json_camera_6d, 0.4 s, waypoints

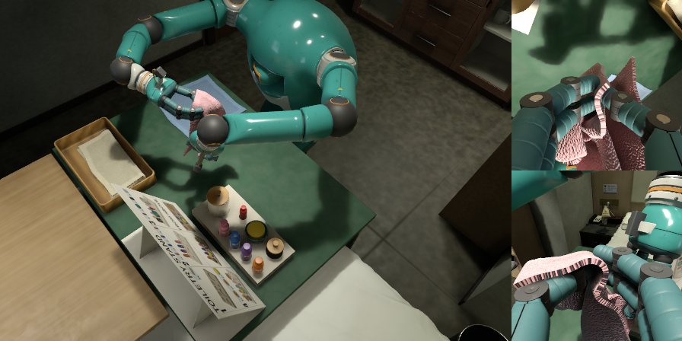R -154 -162 1034, 88 47 -7, -43 72 -54, 0, tips 0 -8 146, 12 5 147, -12 6 148. L -149 -56 1088, -22 14 96, -90 -40 -15, 0, tips 0 10 146, 12 -5 147, -12 -5 148. Base. Camera 1057, 5 -58 -81
{"right": {"position": [-0.154, -0.162, 1.034], "rotation": [0.206, -0.508, -0.836, -0.428, 0.722, -0.544], "gripper": 0.000, "thumb": [0.000, -0.008, 0.146], "index": [0.012, 0.005, 0.147], "middle": [-0.012, 0.006, 0.148]}, "left": {"position": [-0.149, -0.056, 1.088], "rotation": [-0.363, 0.906, -0.218, -0.904, -0.399, -0.152], "gripper": 0.000, "thumb": [0.000, 0.010, 0.146], "index": [0.012, -0.005, 0.147], "middle": [-0.012, -0.005, 0.148]}, "base": [0.000, 0.000, 0.000]}

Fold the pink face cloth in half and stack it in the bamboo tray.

{"right": {"position": [-0.159, -0.167, 1.036], "rotation": [0.207, -0.507, -0.836, -0.431, 0.720, -0.544], "gripper": 0.000, "thumb": [0.000, 0.015, 0.133], "index": [0.012, -0.014, 0.138], "middle": [-0.012, -0.014, 0.138]}, "left": {"position": [-0.144, -0.059, 1.084], "rotation": [-0.300, 0.932, -0.206, -0.921, -0.339, -0.194], "gripper": 0.000, "thumb": [0.000, -0.014, 0.133], "index": [0.012, 0.013, 0.138], "middle": [-0.012, 0.015, 0.137]}, "base": [0.000, 0.001, 0.000]}
